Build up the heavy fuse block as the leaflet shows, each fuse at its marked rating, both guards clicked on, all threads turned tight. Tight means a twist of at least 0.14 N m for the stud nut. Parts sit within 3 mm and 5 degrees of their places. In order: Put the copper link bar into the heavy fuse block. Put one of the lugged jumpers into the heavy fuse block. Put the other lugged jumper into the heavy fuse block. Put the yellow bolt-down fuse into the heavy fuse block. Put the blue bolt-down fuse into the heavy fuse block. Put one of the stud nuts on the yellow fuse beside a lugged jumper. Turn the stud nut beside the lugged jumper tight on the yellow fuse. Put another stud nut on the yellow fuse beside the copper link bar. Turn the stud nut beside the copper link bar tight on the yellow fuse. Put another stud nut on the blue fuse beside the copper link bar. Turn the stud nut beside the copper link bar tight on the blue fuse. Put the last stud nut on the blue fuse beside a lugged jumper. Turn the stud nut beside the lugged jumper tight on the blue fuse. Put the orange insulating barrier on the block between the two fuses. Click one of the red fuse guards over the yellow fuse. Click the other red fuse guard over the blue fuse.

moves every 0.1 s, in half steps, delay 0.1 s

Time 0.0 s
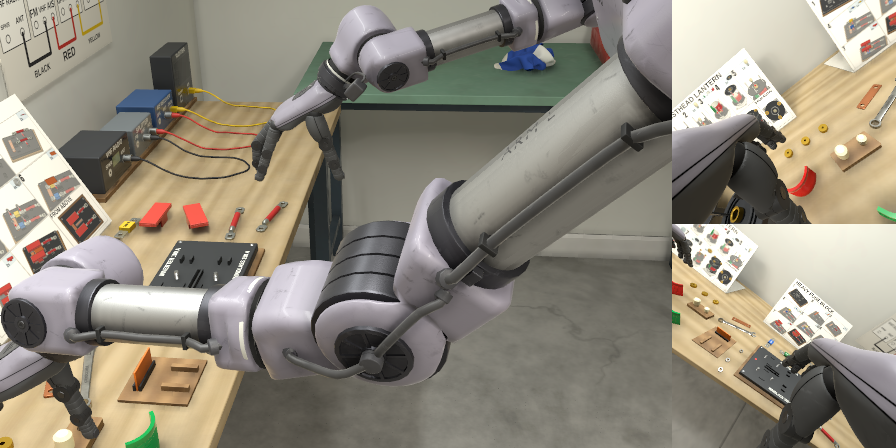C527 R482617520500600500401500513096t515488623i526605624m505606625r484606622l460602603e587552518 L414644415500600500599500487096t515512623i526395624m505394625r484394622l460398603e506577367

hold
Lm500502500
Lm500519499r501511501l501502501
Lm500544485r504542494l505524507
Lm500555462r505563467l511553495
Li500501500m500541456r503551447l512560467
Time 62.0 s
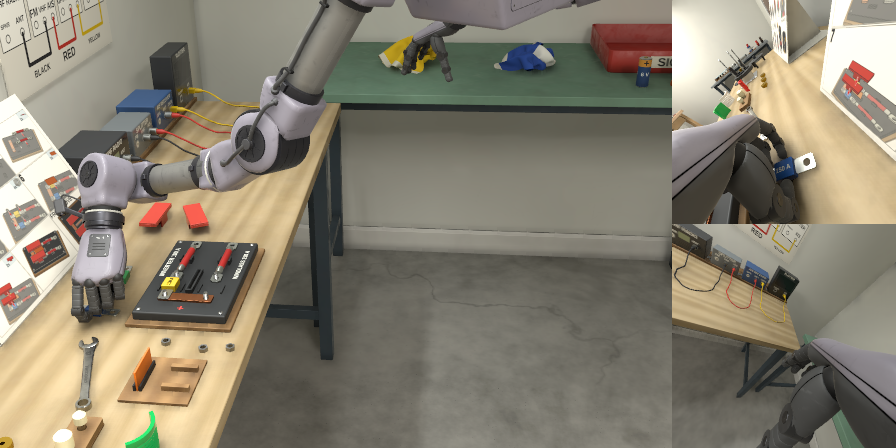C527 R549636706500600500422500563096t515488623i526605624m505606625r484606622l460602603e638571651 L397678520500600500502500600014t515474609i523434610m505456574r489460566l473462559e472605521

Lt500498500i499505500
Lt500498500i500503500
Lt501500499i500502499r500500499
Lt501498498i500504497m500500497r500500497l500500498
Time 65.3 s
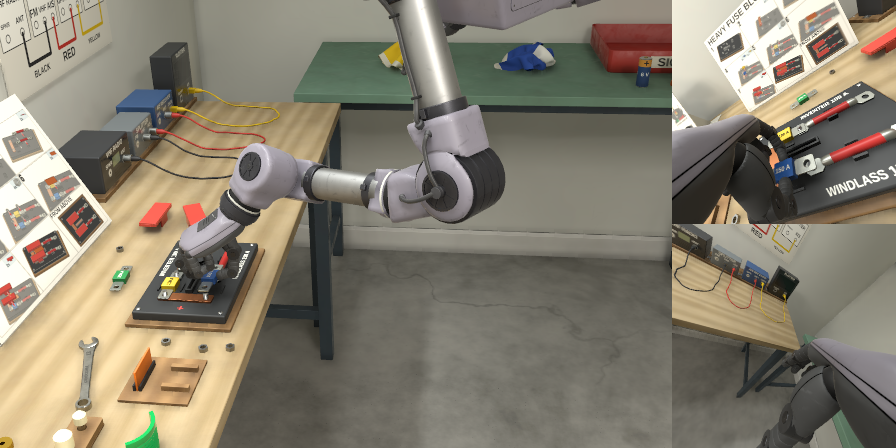C527 R549636706500600500422500563096t515488623i526605624m505606625r484606622l460602603e638571651 L443667525500600500600500508010t515472608i522439610m505455563r488457556l472460551e536607485

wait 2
L500504500501494501500
L500506500501492504500
L500508500501494504500t502495499i500506497
L500508500
L500508500
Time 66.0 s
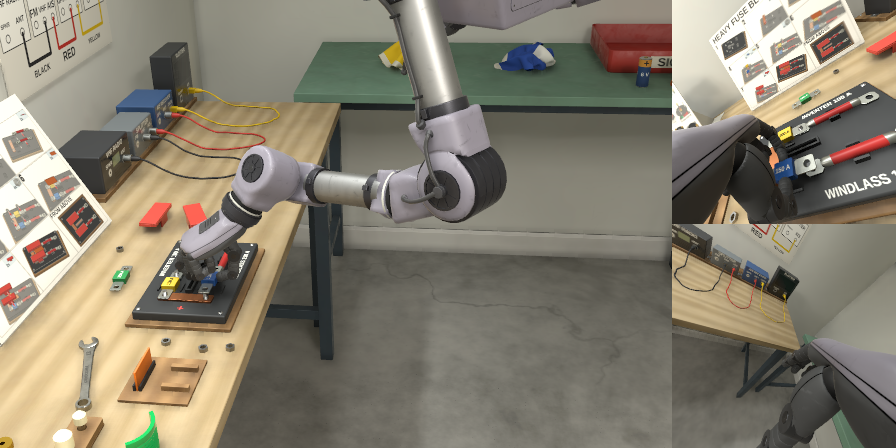C527 R549636706500600500422500563096t515488623i526605624m505606625r484606622l460602603e638571651 L443668525498600500599502512010t515472608i522439610m505455563r488457556l472460551e537607486

L500508500
L500510500
L500512500
L500508500
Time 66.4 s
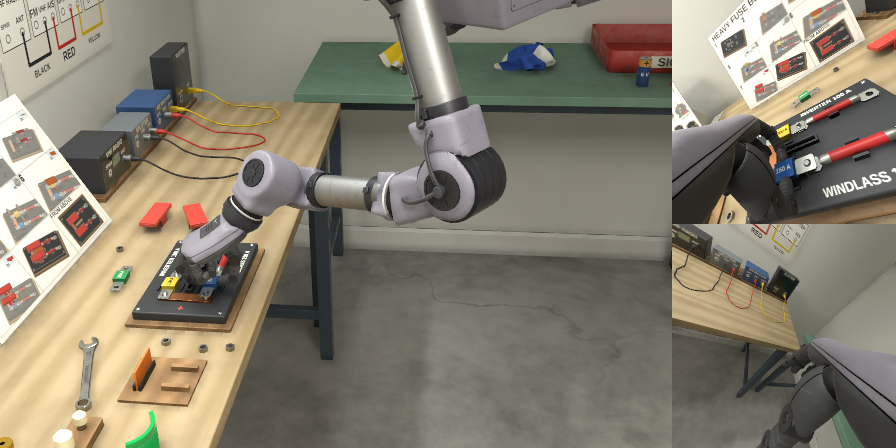C527 R549636706500600500422500563096t515488623i526605624m505606625r484606622l460602603e638571651 L442670525498600500599502512010t515472608i522439610m505455563r488457556l472460551e537607486

hold
hold
Lt501496499i500504497
L500498500t500499500i500502499
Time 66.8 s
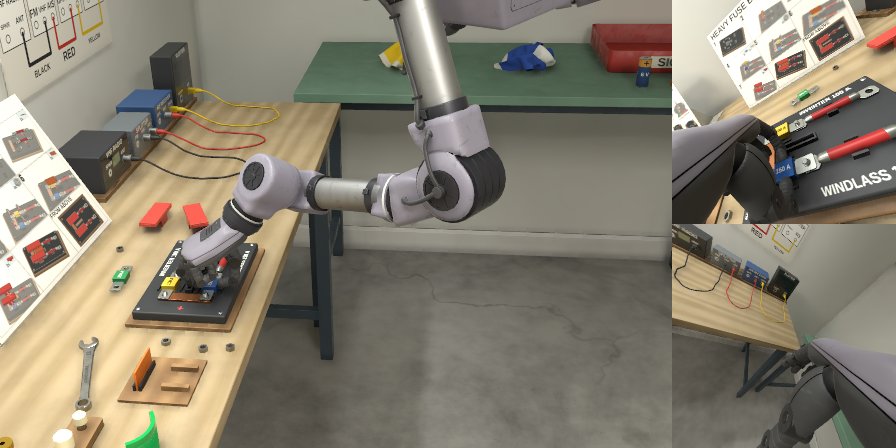C527 R549636706500600500422500563096t515488623i526605624m505606625r484606622l460602603e638571651 L442671525498600501599502512010t515472608i522439610m505455563r488457556l472460551e537607486

Lt500501500i500499500
hold
L500496500t500501500i500499500
L500490500t500501500i500499500
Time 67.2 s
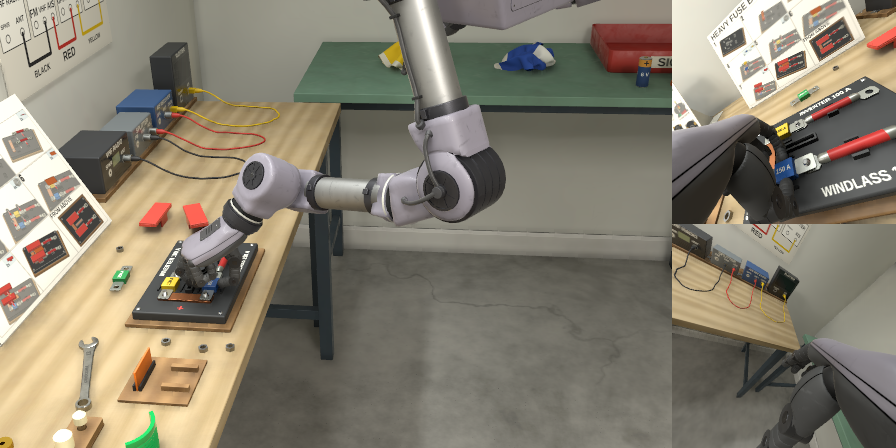C527 R549636706500600500422500563096t515488623i526605624m505606625r484606622l460602603e638571651 L442671525498600501599502512012t515473609i522438610m505455563r488457556l472460551e537607486

L500484500t500503500i500497500
L500482500t500504500i500496500
Lt500501500i500496500m500501505r500502504l500501504
Lt500499500m500501506r500501505
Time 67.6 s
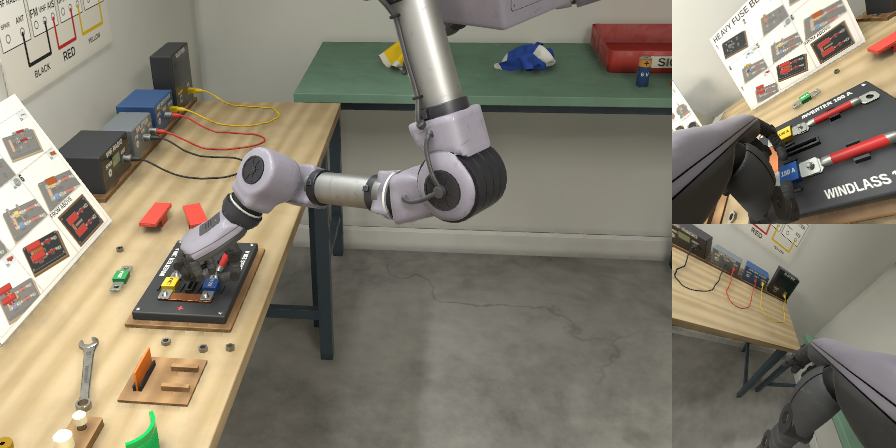C527 R549636706500600500422500563096t515488623i526605624m505606625r484606622l460602603e638571651 L442668525498600501599502512016t515476609i522435610m505455563r488457556l472460551e537607486

Lt500498500m500500506r500501505l500501505
Lt500498500m500500506r500501506l500501504
L496498504500498500500t500498500i500502500m500500506r500501506l500501505
L473488524500494500500t500499499i500501499l500501503
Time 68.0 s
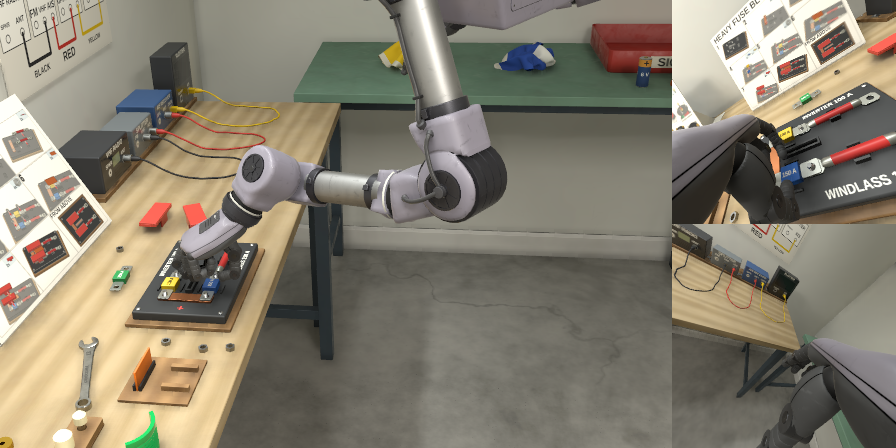C527 R549636706500600500422500563096t515488623i526605624m505606625r484606622l460602603e638571651 L442668525498600501599502512016t515475609i523433610m505456570r489459562l473462556e537607486

L447480549499490499500t501495499i500505498m500500501r500500501l500500501
L421484573499488499500t500499500i500502500m500500501r500500501
L409492585500484497500i500501500
L406498587501484499500t501495498i500506498m500500499r500500499l500500499
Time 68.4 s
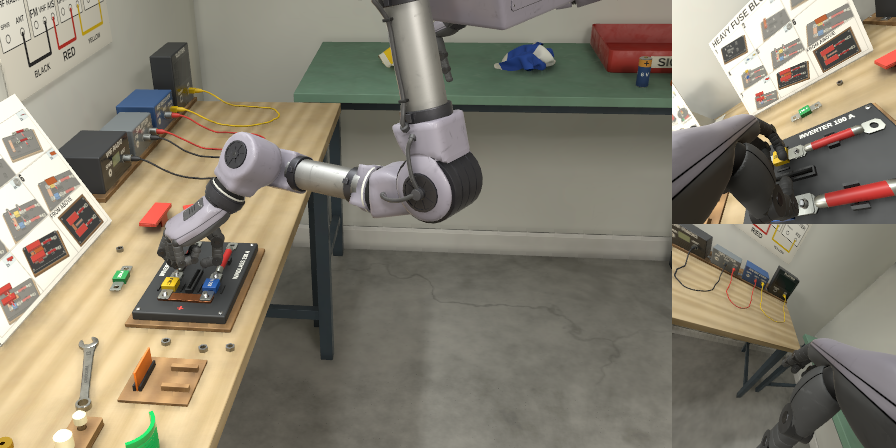C527 R549636706500600500422500563096t515488623i526605624m505606625r484606622l460602603e638571651 L433665534498600500598502518010t516472608i522437609m505456574r489460566l473462559e528612497

L406498587500484500500t500501500i500499500m500501500r500501500l500500501
L405500589500484500500t500500501m500500501
L405500589500482500500m500500501r500500501l500500501
L404498587500482500500i500499501
